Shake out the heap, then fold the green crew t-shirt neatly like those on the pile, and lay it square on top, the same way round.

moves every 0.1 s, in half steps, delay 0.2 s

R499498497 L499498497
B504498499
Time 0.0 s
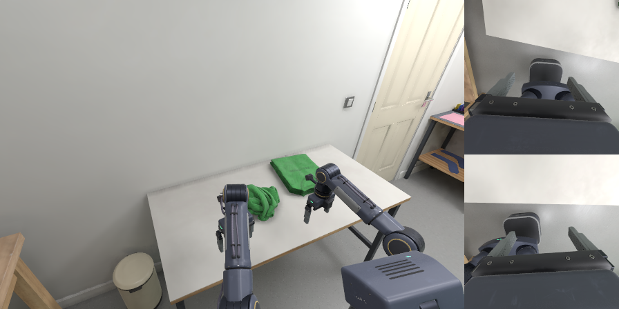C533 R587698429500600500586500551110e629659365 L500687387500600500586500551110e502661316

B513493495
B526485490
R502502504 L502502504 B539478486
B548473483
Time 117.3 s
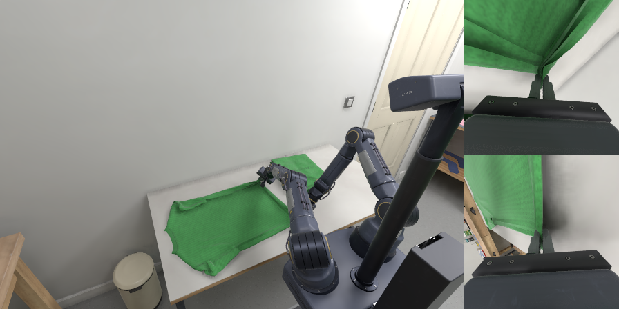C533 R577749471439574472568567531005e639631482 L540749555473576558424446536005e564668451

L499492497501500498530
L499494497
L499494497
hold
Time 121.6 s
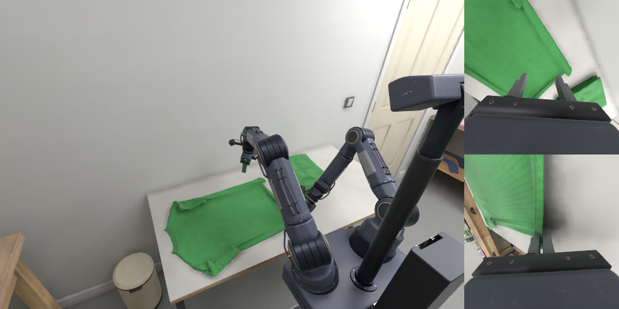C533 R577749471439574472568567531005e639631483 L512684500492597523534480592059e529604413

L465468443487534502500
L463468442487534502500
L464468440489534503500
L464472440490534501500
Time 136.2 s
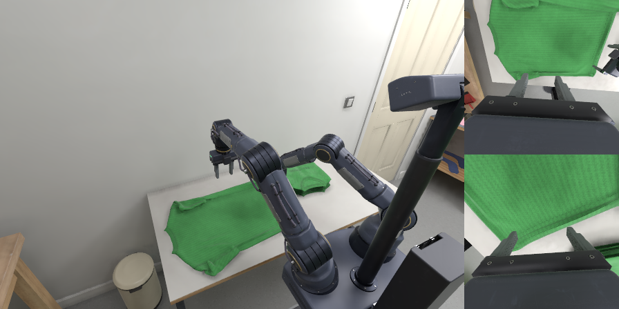C533 R557735497500600500485500599103e591625449 L487666460500600500591500542055e519597388

R472546523502466501500
R482550514501470503500
R495548508501480503500 L504498498
R504538505
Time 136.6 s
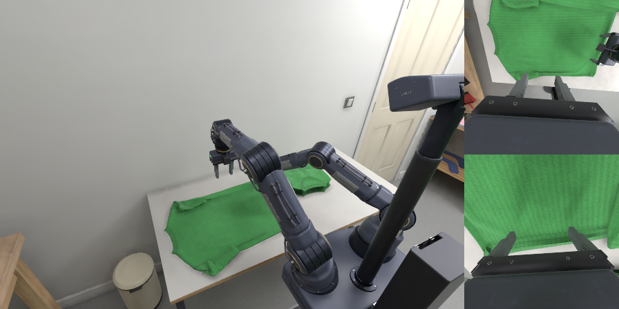C533 R548744503501600500460501592110e588637455 L487666460500600500591500542055e519597388

R506522501
hold
R503498499
hold
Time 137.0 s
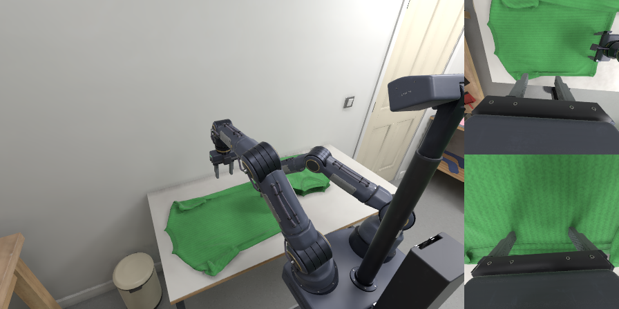C533 R547752504500600500452500588110e588644458 L487666460500600500591500542055e519597388

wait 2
R511498502
R517498506
R528498512e506498506
R534498514
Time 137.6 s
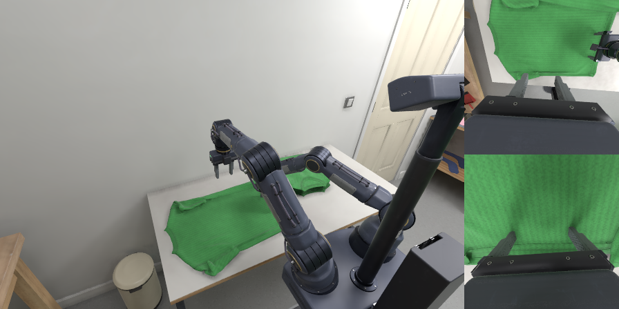C533 R548752504500600500452500588110e588643458 L487666460500600500591500542055e519597388

R535498515
R535498515
R536498518
R537500516
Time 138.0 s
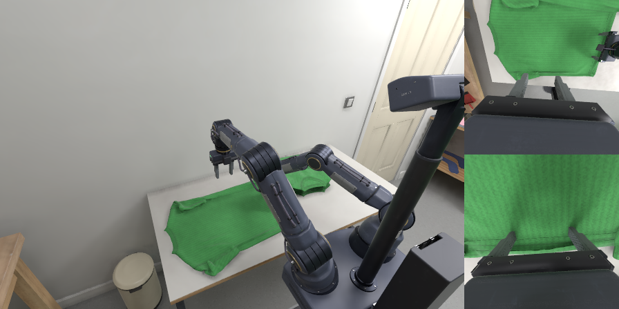C533 R554752507500600500452500588110e590642460 L487666460500600500591500542055e519597388

R536500518
R536498518
R536498518
R536498518
